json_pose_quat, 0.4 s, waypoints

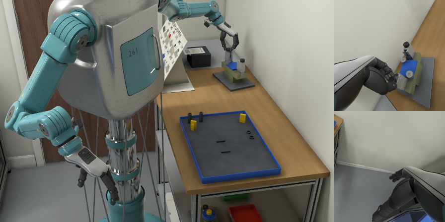R 287 -482 1093, 0 0 -100, 100 0 0, 96, tips 15 -12 123, 21 106 124, 4 106 125. L 121 784 1008, 0 0 -100, -96 -29 0, 14, tips 16 -33 124, 24 -62 125, 6 -63 125. Base. Camera 910 -1150 1888, -44 73 -52, 86 51 -1
{"right": {"position": [0.287, -0.482, 1.093], "rotation": [0.000, -0.707, -0.707, 0.000], "gripper": 0.096, "thumb": [0.015, -0.012, 0.123], "index": [0.021, 0.106, 0.124], "middle": [0.004, 0.106, 0.125]}, "left": {"position": [0.121, 0.784, 1.008], "rotation": [0.002, -0.802, 0.598, 0.000], "gripper": 0.014, "thumb": [0.016, -0.033, 0.124], "index": [0.024, -0.062, 0.125], "middle": [0.006, -0.063, 0.125]}, "base": [0.000, 0.000, 0.000]}

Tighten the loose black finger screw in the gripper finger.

{"left": {"rotation": [0.002, -0.827, 0.561, 0.000], "gripper": 0.010, "thumb": [0.016, -0.032, 0.124], "index": [0.024, -0.063, 0.125], "middle": [0.005, -0.063, 0.125]}}
